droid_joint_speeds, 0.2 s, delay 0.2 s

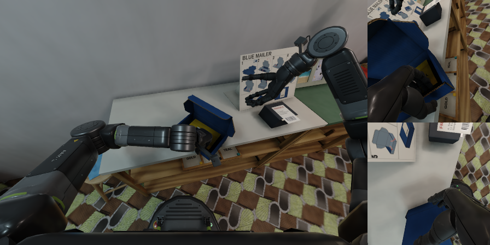R joints 68 53 -37 92 93 -102 141, 511 -259 1056, 25 86 -45, -12 -43 -90, 89, tips 15 -6 125, 21 98 127, 4 99 125, -12 99 121, -28 98 106. L joints 66 16 -83 121 36 -82 57, 343 -80 871, -1 1 -100, -74 67 1, 27, tips 15 -27 124, 21 -69 125, 4 -71 125, -13 -71 122, -27 -73 109. Torso joints 274. Base. Head 0 48. Camera 98 -2 1358, 63 0 -78, 0 -100 0

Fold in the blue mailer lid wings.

[0.00, 0.00, 0.00, 0.00, 0.00, 0.00, 0.00, 0.07, 0.000, 0.000, 0.000, 0.000, 0.000, 0.000, 0.000, 0.000, 0.000, 0.000, 0.000, 0.000, 0.000, 0.000, 0.000, 0.00, 0.00, 0.00, 0.00, 0.00, 0.00, 0.00, 0.77, 0.001, -0.029, -0.001, 0.000, 0.036, 0.000, 0.000, 0.019, 0.000, 0.000, 0.030, 0.000, 0.000, 0.024, 0.000, 0.000, 0.000, 0.000, 0.00, 0.00, 0.00]
